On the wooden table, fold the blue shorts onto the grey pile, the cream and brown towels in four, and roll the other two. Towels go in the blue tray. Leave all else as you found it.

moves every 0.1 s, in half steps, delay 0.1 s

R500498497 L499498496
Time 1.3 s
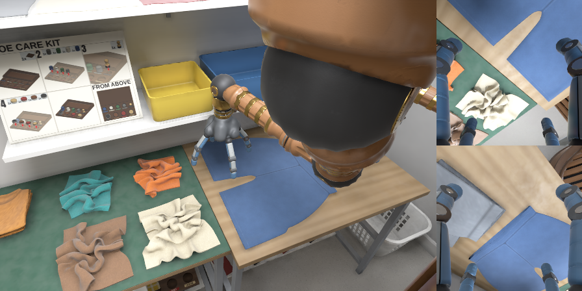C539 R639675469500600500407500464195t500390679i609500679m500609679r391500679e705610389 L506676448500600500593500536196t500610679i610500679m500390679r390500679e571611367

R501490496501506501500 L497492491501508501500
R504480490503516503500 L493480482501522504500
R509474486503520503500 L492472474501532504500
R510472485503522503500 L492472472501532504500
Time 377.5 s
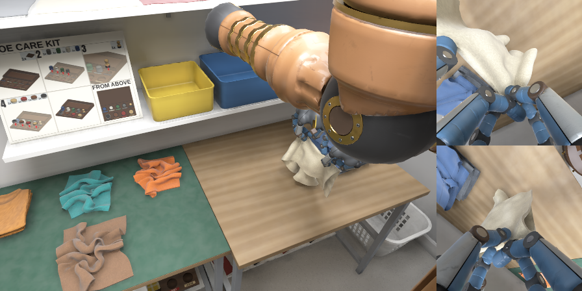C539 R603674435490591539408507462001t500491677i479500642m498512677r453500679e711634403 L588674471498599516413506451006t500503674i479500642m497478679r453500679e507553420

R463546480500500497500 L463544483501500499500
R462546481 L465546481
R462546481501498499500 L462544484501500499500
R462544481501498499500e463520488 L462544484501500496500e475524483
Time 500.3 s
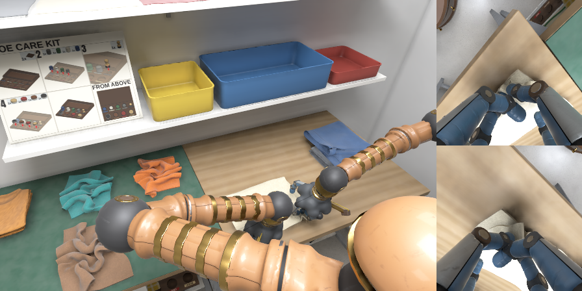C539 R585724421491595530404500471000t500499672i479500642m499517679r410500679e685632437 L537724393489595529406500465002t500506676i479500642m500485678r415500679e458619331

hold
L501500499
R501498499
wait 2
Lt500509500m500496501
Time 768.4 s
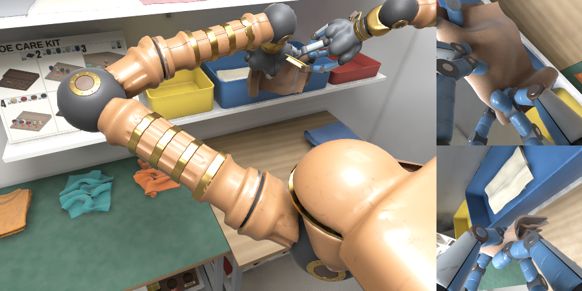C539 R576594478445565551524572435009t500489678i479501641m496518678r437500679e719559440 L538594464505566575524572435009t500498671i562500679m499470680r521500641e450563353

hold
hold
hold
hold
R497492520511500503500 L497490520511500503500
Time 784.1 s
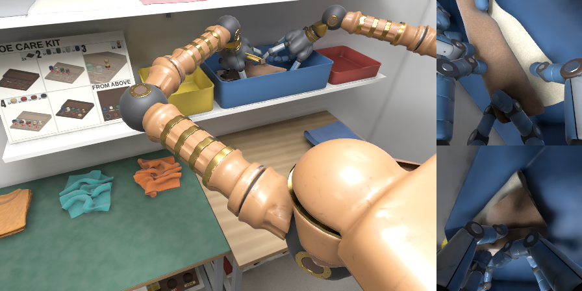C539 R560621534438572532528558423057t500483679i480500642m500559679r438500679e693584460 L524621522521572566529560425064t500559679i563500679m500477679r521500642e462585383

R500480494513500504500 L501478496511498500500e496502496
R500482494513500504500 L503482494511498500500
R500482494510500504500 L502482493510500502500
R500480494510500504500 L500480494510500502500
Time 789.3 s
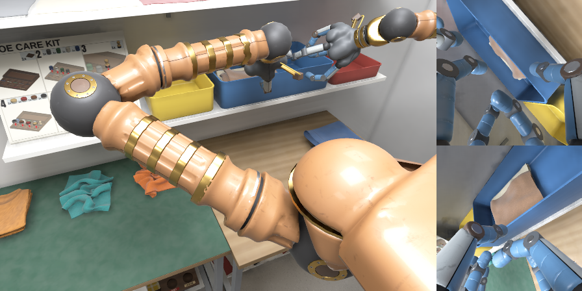C539 R578595482443556560520580444057t500483679i480500642m500559679r438500679e722564439 L535596466503557582525579445063t500559679i563500679m500477679r521500642e448563349

R498520429482502490500e479490510 L501516432482504498500e492488466
R502524436482502490500e476520527 L502520436480504497500e493496473
R505544456480500491500e481536529 L503542458479502495500e494510491
R505568476479500493500 L505566479480500494500e494524511
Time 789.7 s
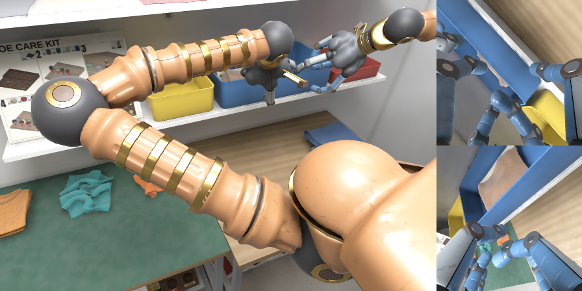C539 R578601467447567553524571434057t500483679i480500642m500559679r438500679e719563441 L536601451506567574525571434063t500559679i563500679m500477679r521500642e446561341

R504576487482500493500 L507576487480500494500e493530518
R504574484482500493500 L506576486480500494500e494532520
R506574480482500493500 L506574483482500493500e494532517
R507574482482500493500 L506572480482500493500e496530516
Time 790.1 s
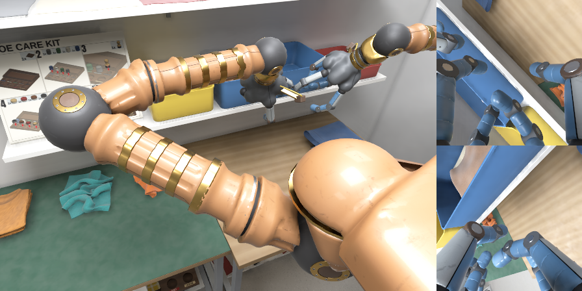C539 R580618464452577542528559424057t500483679i480500642m500559679r438500679e717570445 L537618449510577563528559424063t500559679i563500679m500477679r521500642e445566344

R506574483482500493500 L506572480483500494500
R506574486482500493500 L506574486483500494500
R501574496486500494500 L501574496484500496500e497542523
R499574504492500497500 L499574504489500497500e498540521
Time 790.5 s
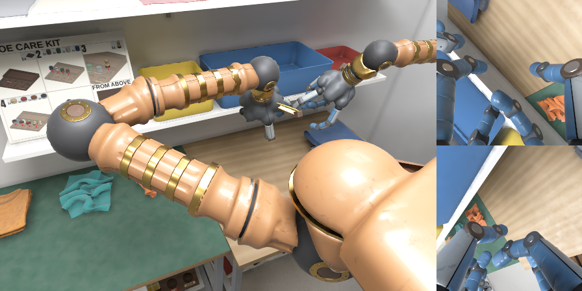C539 R581636461456584532530547417057t500483679i480500642m500559679r438500679e716578449 L538635445514584553530547417063t500559679i563500679m500477679r521500642e444574347

R498572507493500498500 L498572507493500498500e497544520
R500572506493500498500 L497572506494500497500e498544516
R497572506494500497500 L497572506494500497500
R497572506494500497500 L497572506494500497500
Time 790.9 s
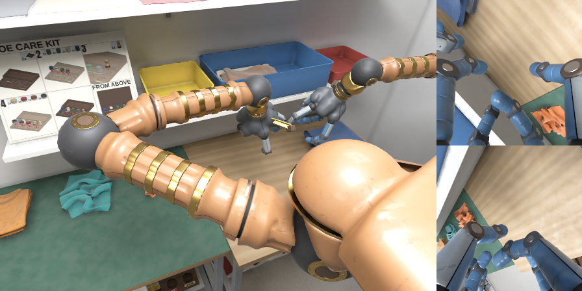C539 R580653463457586526531542415057t500483679i480500642m500559679r438500679e714588451 L537653447516586548531542415063t500559679i563500679m500477679r521500642e443583351

R498572507494500497500e491540508 L496572507493500498500e501548518
R498572507494500497500e490540510 L498574507493500498500e504540518
R498572507493500498500e489544508 L498572507494500497500e504542516
R497568506493500498500 L497566506496500499500
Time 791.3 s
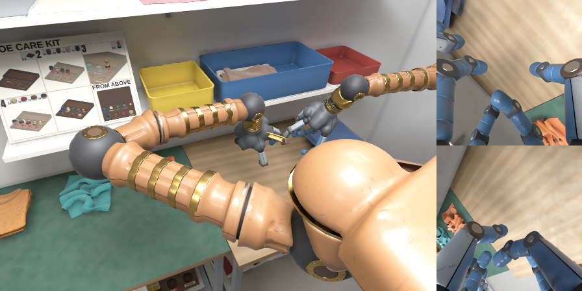C539 R579670465459589522532537413057t500483679i480500642m500559679r438500679e712598453 L537670449517589543532536413063t500559679i563500679m500477679r521500642e443594354

R500540503 L499540501497500500500
hold
hold
L500496497
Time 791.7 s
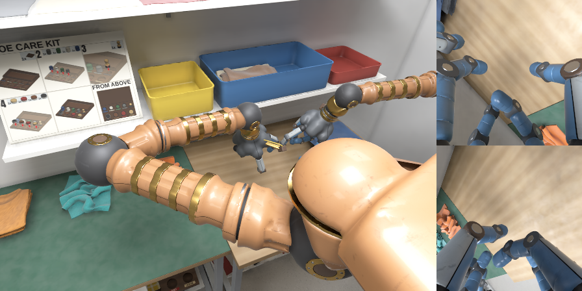C539 R579677466460589520533534412057t500483679i480500642m500559679r438500679e711604453 L536677450518589541532535412063t500559679i563500679m500477679r521500642e444600356

hold
hold
R499500501 L500500500
R499500501 L499500501
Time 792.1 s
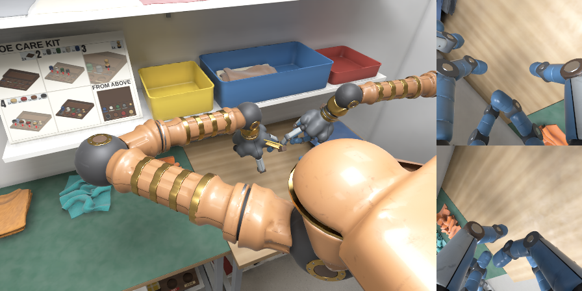C539 R579677466460589520533534412057t500483679i480500642m500559679r438500679e711603453 L536677450518589541532535412063t500559679i563500679m500477679r521500642e444600356

R500500500 L499500501
hold
hold
hold
B499503500
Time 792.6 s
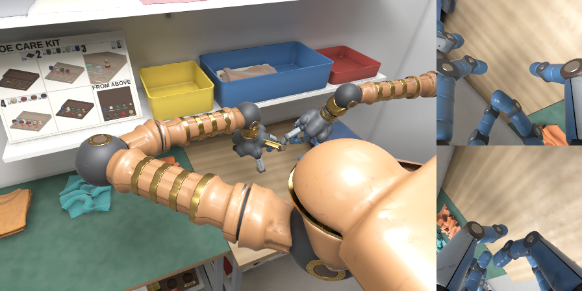C539 R579677466460589520533534412057t500483679i480500642m500559679r438500679e711604454 L536677450518589541532535412063t500559679i563500679m500477679r521500642e444600356

B496510500
B493518500
B489526500
L494498494 B486534500
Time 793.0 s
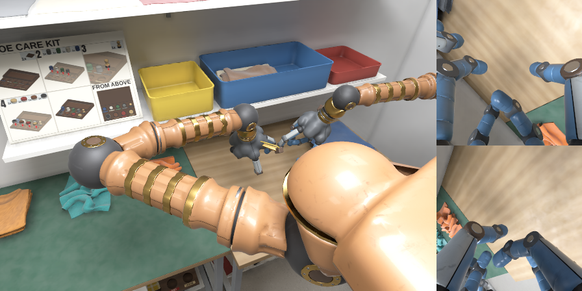C539 R575677463459589520532534412057t500483679i480500642m500559679r438500679e708604451 L532677447517589541532535412063t500559679i563500679m500477679r521500642e440600353

B483541499
B480547499
B478551500
B477555500
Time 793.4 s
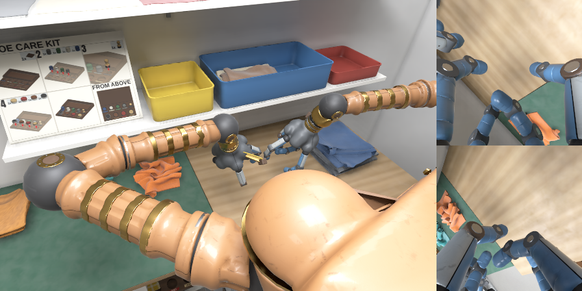C539 R560677448460589520532534412057t500483679i480500642m500559679r438500679e694604437 L517677432518589541532535412063t500559679i563500679m500477679r521500642e426600340

B475559499
B474561499
B474562500
B474563500
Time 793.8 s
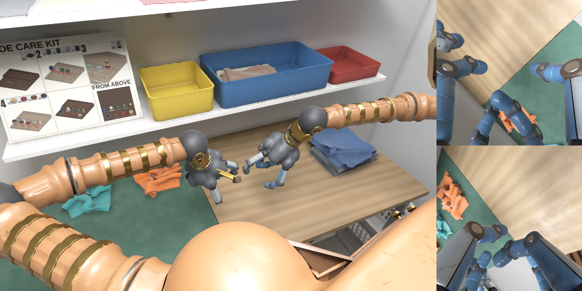C539 R539677428460589520532534412057t500483679i480500642m500559679r438500679e674604418 L496677413518589541532535412063t500559679i563500679m500477679r521500642e406600321

B474562500
B475559500
B477555499
B479551499
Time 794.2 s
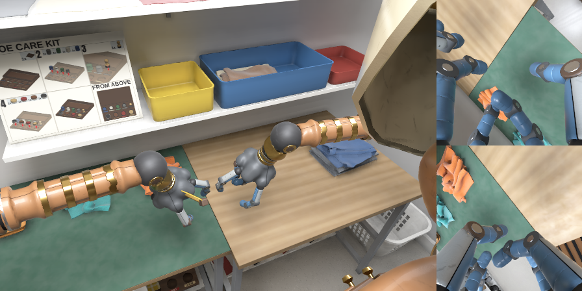C539 R517677408460589520532534412057t500483679i480500642m500559679r438500679e651604398 L473677393518589542532535412063t500559679i563500679m500477679r521500642e384600301

B481546500
B483541500
B486534500
B489526500
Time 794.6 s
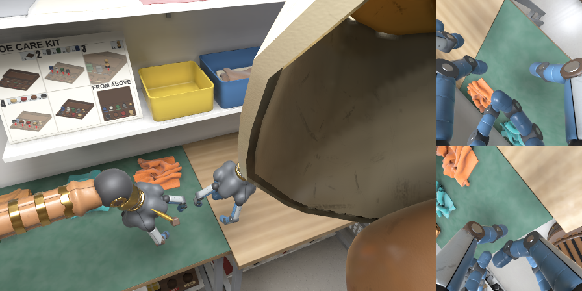C539 R501677394460589520532534412057t500483679i480500642m500559679r438500679e635604382 L458677378518589542532535412063t500559679i563500679m500477679r521500642e367600286

B492519500
B495511500
hold
hold
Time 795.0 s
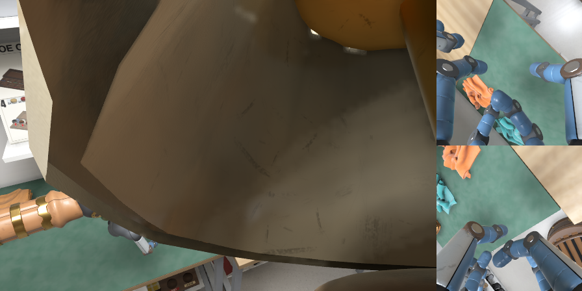C539 R495677389460589520532534412057t500483679i480500642m500559679r438500679e628604375 L452677373518589542532535412063t500559679i563500679m500477679r521500642e360600279

R491510528501500501500 L491508528501500501500
R475518555504500501500 L478518555
R468522562 L472522563503500500500e511518523
R468520562504500501500 L472522563504500501500e511514526
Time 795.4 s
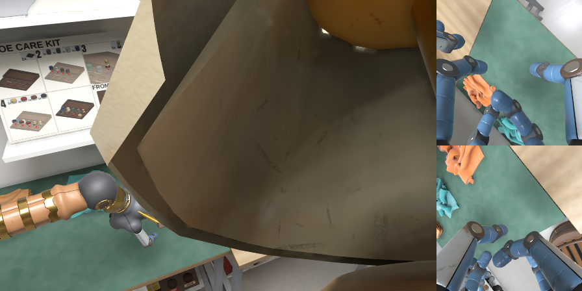C539 R492680397460589521532536412057t500483679i480500642m500559679r438500679e625605377 L450680382518589542531535412063t500559679i563500679m500477679r521500642e361602281

R471520562 L474522562506500503500e514516526
R472520563504500501500 L475520563e514520528
R474516565506500503500 L475516566506498500500e515518527
R472524563506500503500 L475522563506498500500e518520530
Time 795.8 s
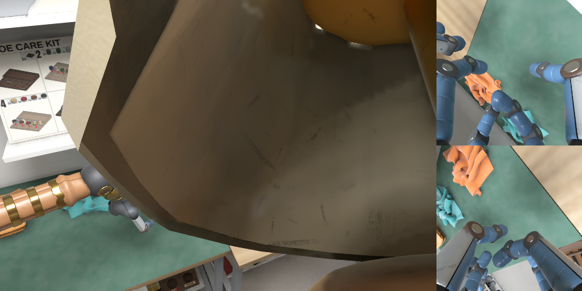C539 R485685412459588523532538413057t500483679i480500642m500559679r438500679e617608380 L443685397517588544531538413063t500559679i563500679m500477679r521500642e364605287

R471518565506500503500 L475518563506500503500
R472524560506500503500 L474522562
R472520563 L474520565504500501500
R474520559504502501500e457514511 L477520559506500500500e522518531
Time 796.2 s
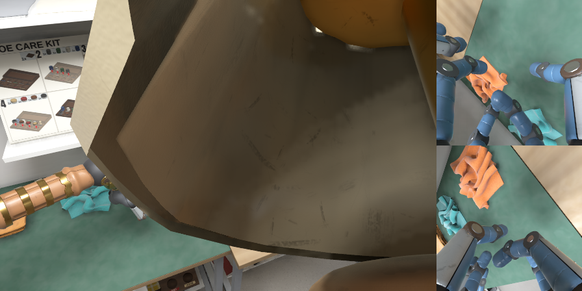C539 R478690427457587525532541414057t500483679i480500642m500559679r438500679e610613382 L437690412516587546531540414063t500559679i563500679m500477679r521500642e367609293

R485512534 L485512534504500501500e515510521
R497502508504500501500 L494500508
R501496496
hold
